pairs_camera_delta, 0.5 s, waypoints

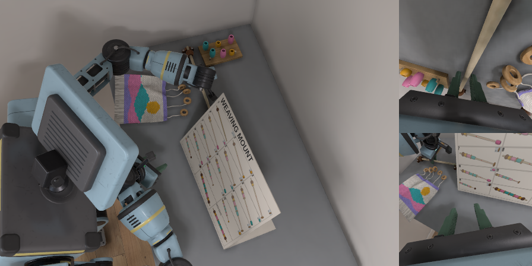R -137 97 1401, 44 -18 88, 76 59 -26, 40. L -6 -225 1682, -11 -16 98, -95 30 -6, 21. Base. Camera 1440, 3 -43 -90

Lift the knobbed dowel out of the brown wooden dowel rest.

R: grip=-14 | L: position x=+0 y=-2 z=-4 grip=-21 | base forward=+0 left=+0 turn_left=+0.0
